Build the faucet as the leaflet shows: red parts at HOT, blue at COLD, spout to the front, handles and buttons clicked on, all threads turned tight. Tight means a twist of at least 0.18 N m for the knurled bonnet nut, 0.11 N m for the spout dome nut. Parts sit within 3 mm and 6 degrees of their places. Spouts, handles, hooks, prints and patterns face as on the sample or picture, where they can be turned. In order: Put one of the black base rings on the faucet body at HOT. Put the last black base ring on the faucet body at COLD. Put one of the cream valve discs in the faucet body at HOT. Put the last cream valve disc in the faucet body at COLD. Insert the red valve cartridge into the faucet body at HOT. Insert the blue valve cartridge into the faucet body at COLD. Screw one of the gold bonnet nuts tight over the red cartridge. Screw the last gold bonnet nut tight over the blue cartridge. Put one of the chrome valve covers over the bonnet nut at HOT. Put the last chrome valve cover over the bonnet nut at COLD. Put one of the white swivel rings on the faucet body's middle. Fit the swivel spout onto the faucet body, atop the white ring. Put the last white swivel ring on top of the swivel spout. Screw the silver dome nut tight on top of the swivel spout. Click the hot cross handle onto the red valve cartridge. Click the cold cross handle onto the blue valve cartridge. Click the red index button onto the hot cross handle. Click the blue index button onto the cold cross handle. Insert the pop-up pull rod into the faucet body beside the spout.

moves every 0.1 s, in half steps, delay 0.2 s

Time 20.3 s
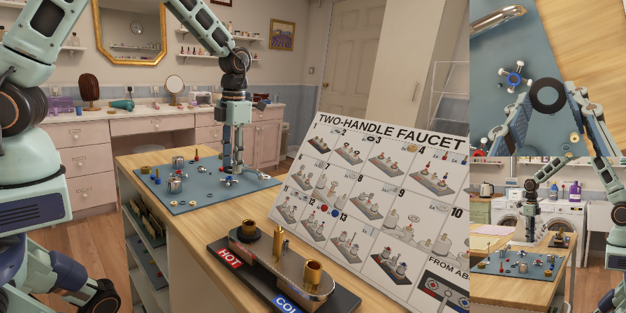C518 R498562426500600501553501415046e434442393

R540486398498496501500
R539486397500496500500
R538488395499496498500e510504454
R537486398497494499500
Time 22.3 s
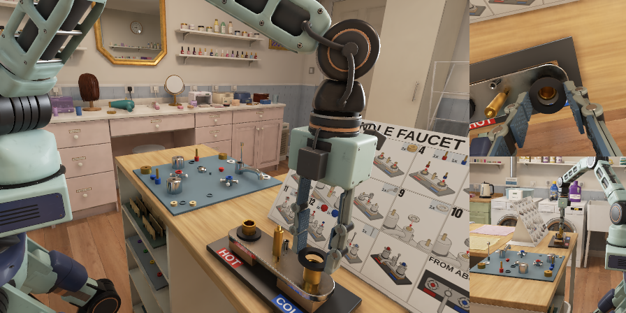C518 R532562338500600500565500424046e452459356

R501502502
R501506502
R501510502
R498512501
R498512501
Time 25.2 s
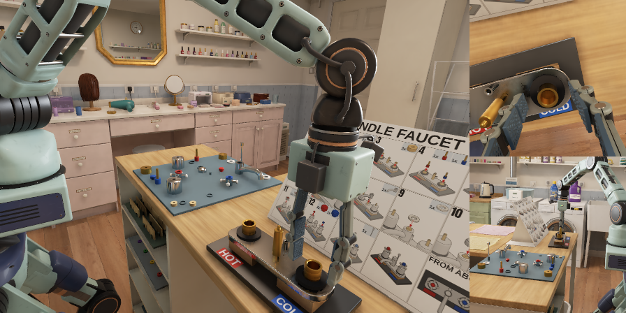C518 R532564338500600500565500424059e452459356

R458460552500516500500
R442482571501526502500
R434494581501528502500
R432502582501526502500
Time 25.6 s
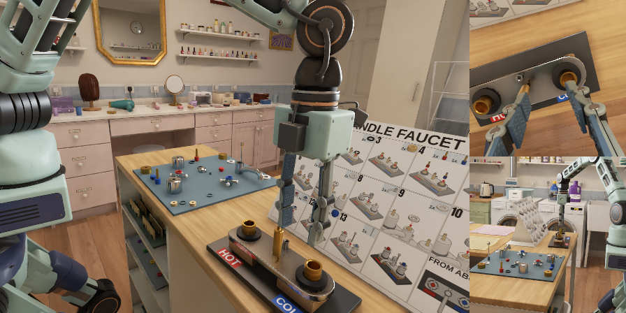C518 R523555349500600500557500418037e443449363

R432510582500524500500
R432516582501524502500
R434522581501526502500
R436528580501526502500
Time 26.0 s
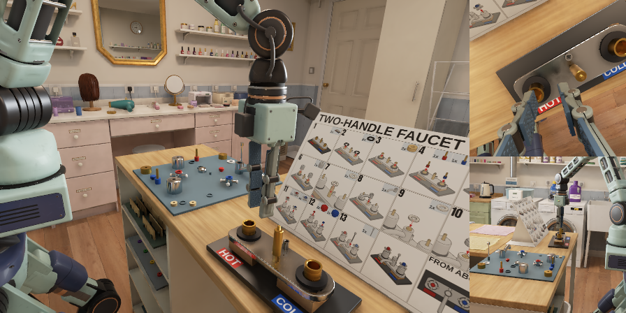C518 R508556367500600500540500408031e433440372

R436532577501524502500
R435534578501524502500
R437534579501524502500
R437534579502524499500
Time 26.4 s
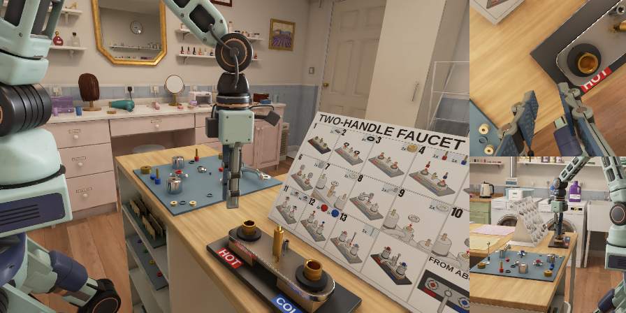C518 R494563384500600500522500402031e426437379

R436534577502526499500
R436532577501526502500
R439530575501522502500
R449526564501518502500
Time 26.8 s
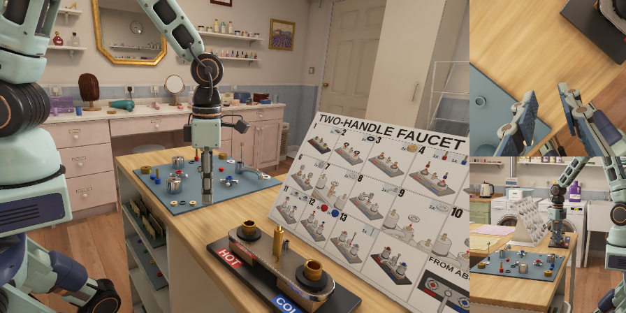C518 R479571401500600499503499400031e422435386

R464522544503512501500e505502511
R481520522503506501500e509504503
R493512507e507504500
hold
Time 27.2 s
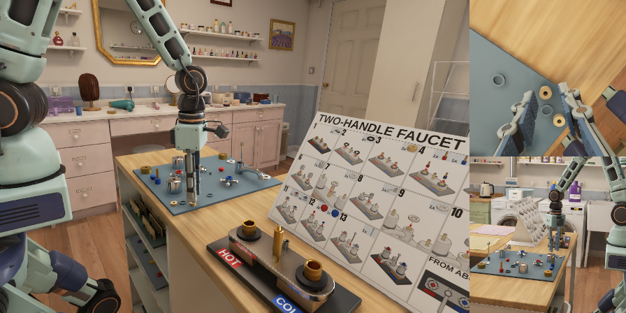C518 R471576411500600500493500400031e422435390

R500498500500500500500
hold
hold
R503510501
R503518501
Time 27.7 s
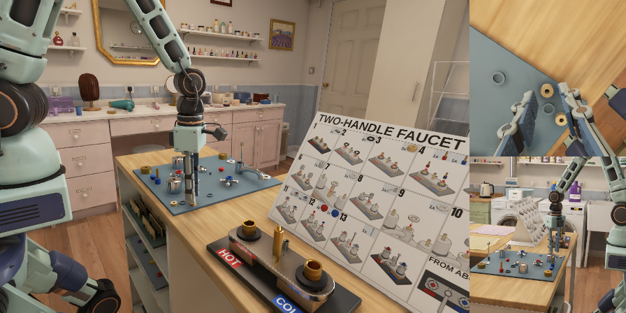C518 R471576411500600500493500400031e422435390

R503518501
R500512500
R500508500
hold
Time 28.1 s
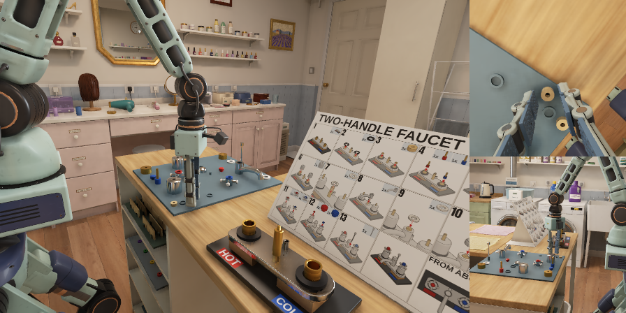C518 R471579411500600500493500400031e425437391

hold
hold
R500498500500500500480
hold
R500500500
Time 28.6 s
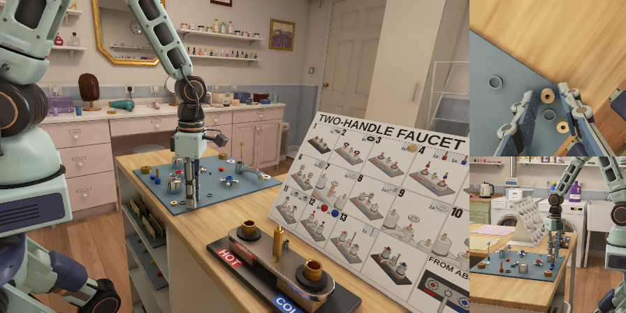C518 R471580411500600500493500400030e426437391

hold
hold
hold
R500498500
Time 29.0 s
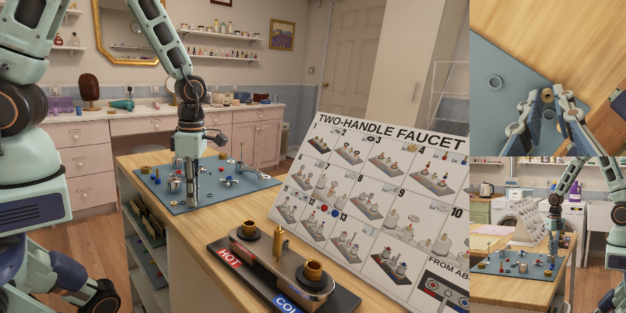C518 R471580411500600500493500400017e426437391

R500492500500500500490
R500484500
R500474500
R508464490
R521458474
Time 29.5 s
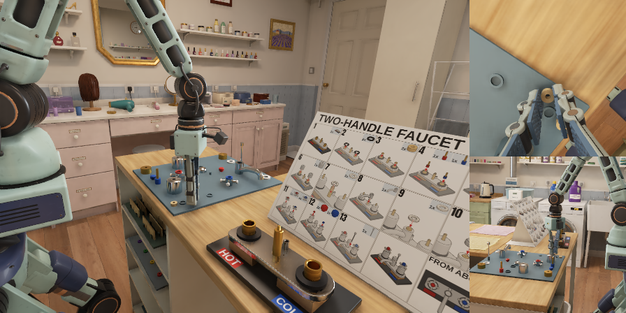C518 R471577411500600500493500400017e423436390

R530460463500494500500
R532472462500480500500
R532480459498470501500
R538482453498466501500
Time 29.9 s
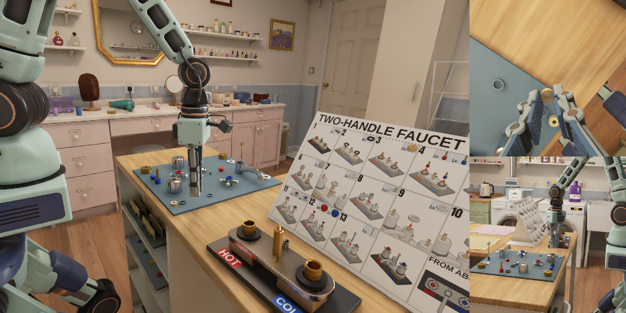C518 R476569405500600500497500400016e419434386

R544480444500466500500
R549480438500466500500
R549480438499466498500
R551482439497466499500
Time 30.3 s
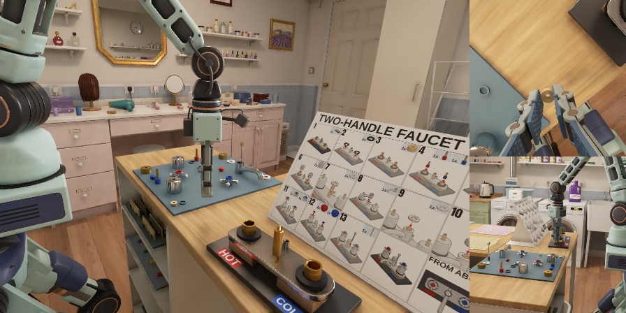C518 R485564394500600501522501402016e422435381

R553482435497466499500
R555486431500468500500
R557490430500468500500
R553494433499468498500
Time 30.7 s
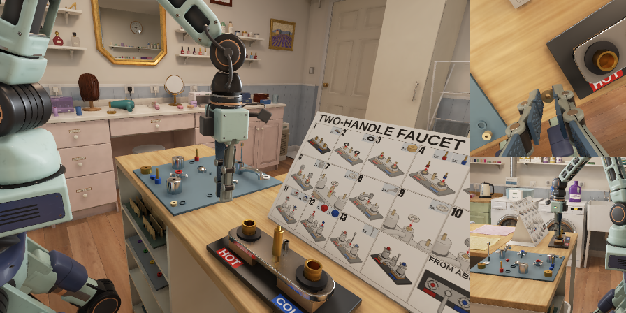C518 R497560380499600500546500411016e428437376

R543500446499472498500
R523512470499484498500
R511516488
hold
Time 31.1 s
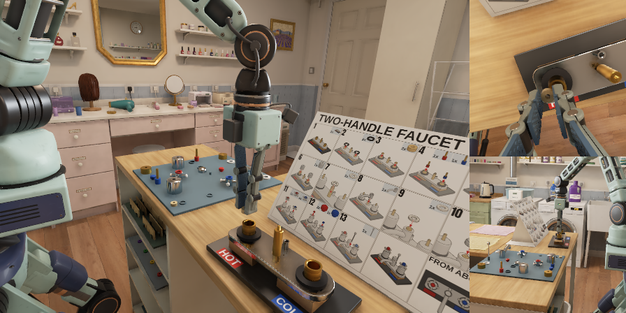C518 R507560367499600501564501423016e434441370

hold
hold
R500502500
R499504498
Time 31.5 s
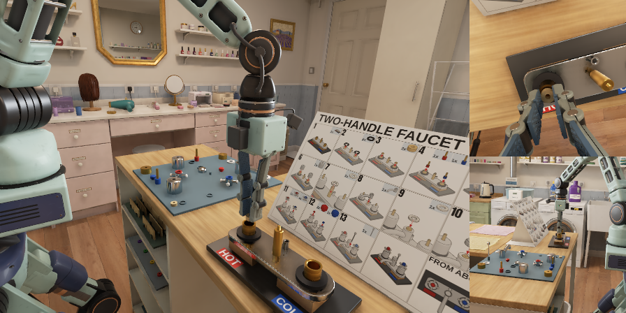C518 R508562367500600500565500424016e435442370

R499508498500498500500
R499510498
R499510498500500500500
R500510500
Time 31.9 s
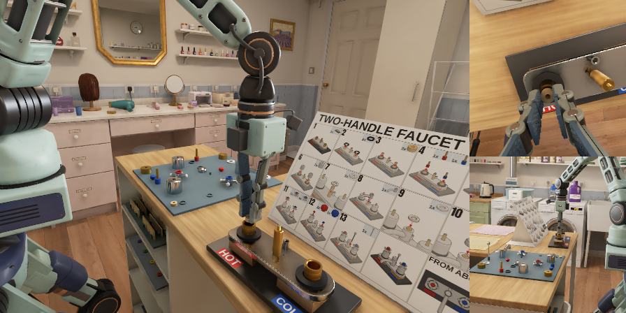C518 R507563366500600500566500424016e436442370

R500510500
R500508500
hold
R500504500
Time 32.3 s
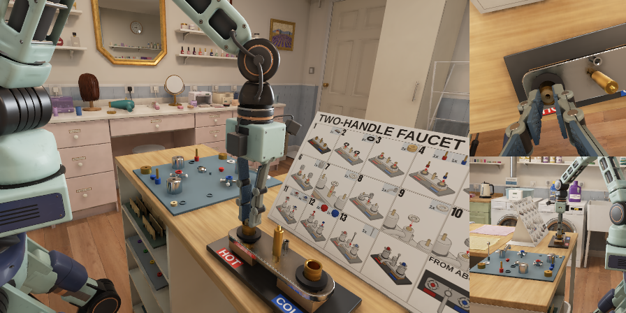C518 R507565366500600500565500424016e436443370

hold
R500500500
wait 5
R500500500500500500510
R500500500500500500508
hold
hold
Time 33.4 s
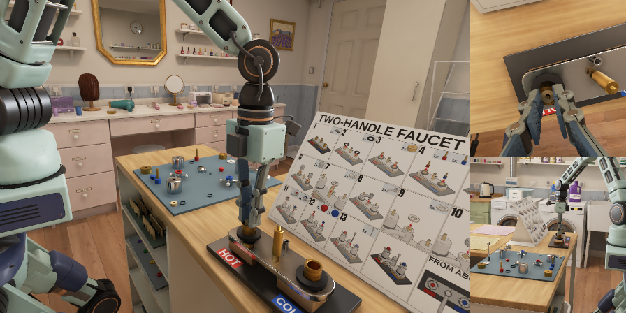C518 R507565366500600500565500424021e436443370

R500500500
R500496500
R500488500
R500480500
R493476507
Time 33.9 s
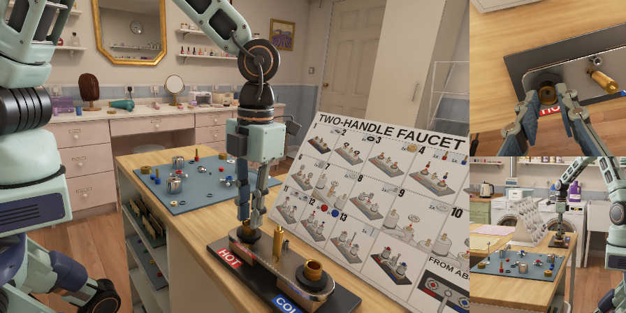C518 R507564366500600500565500424025e436442370

R476476521
R456482539500502500506
R437498557500508500500
R426514569500510500500
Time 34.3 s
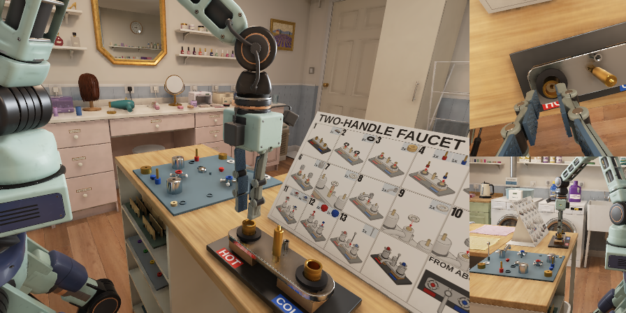C518 R504559369500600500565500424025e430438373

R421522573501510502500
R422524570501510502500
R423524569501508502500
R424526570501506502500
